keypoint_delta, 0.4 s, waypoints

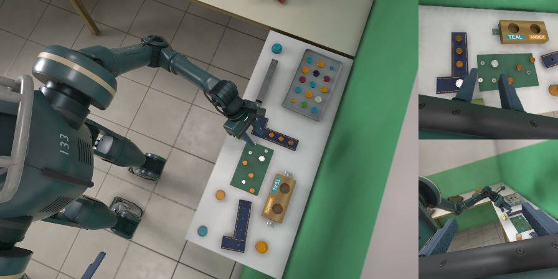R -172 675 -126, 50 8 87, 87 3 -50, 110. L 149 948 229, 50 76 -40, -62 -1 -79, 36. Base. Camera 1847, 0 97 23, 100 0 0

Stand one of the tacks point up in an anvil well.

R500500500 L500523499501501500501500500 B500500500
